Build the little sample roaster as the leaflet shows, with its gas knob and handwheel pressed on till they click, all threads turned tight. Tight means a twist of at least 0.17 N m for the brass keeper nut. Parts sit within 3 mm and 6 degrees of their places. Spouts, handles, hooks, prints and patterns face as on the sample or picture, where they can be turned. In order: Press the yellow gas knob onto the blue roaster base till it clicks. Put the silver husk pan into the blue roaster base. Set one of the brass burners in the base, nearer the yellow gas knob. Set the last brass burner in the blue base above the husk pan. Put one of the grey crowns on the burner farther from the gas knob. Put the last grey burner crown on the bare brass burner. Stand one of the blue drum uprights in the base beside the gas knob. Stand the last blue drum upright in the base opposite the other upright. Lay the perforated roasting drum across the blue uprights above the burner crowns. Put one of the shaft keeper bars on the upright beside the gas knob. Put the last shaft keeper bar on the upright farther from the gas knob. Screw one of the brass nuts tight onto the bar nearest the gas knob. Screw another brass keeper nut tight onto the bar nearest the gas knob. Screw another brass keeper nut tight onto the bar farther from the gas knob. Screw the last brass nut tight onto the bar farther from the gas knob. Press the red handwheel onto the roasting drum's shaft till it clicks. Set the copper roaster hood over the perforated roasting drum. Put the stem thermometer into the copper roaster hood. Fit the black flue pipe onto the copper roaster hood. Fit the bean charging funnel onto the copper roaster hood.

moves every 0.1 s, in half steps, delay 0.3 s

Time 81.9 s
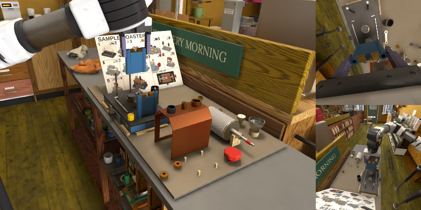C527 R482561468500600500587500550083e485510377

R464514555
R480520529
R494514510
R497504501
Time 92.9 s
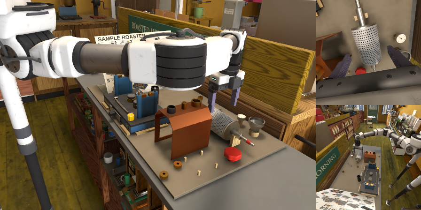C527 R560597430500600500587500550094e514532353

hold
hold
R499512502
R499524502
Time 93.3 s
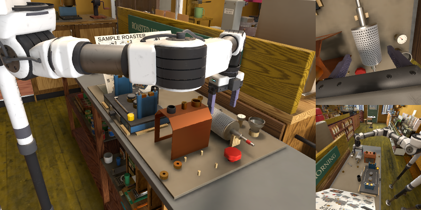C527 R560597430500600500586500550094e514533352

R499540502500502500500
R501548503
R501552503
R500550500
R500542500
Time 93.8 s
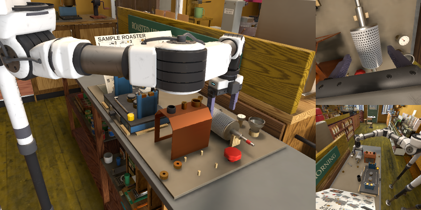C527 R560601431500600500587500550094e514535353

R500530500
R499516502
hold
hold
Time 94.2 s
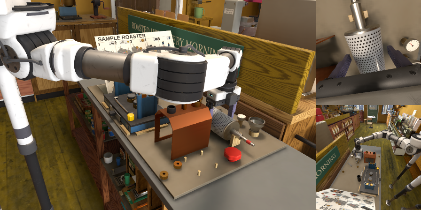C527 R560610431500600500587500550094e514540353

R500500500498500499460
R500500500498500499460
R500500500500500500460
R500500500500500500460
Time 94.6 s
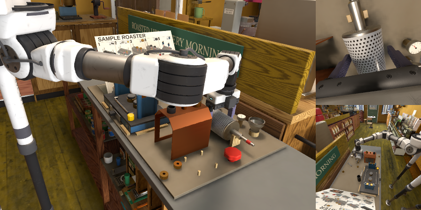C527 R560613431500600500587500550094e514541353

R500500500500500500460
R500500500500500500490
R500500500500500500490
R500500500500500500490
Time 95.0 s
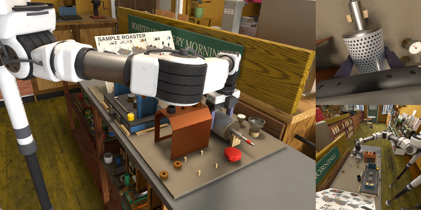C527 R560613431500600500587500550074e514540354

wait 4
R500484500e499500497
R500464500
R500432500
R500408500
R499390502
R500384500
R501382498
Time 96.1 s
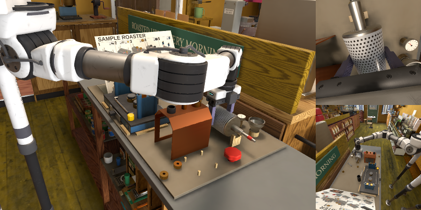C527 R560607431500600500587500550074e514538353

R496386500
R477402510
R453424521
R427456534
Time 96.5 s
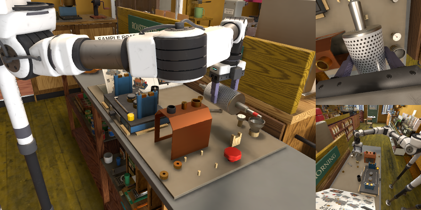C527 R560585431500600500587500550074e513527353

R407482541
R397496546
R394498547
R396498548
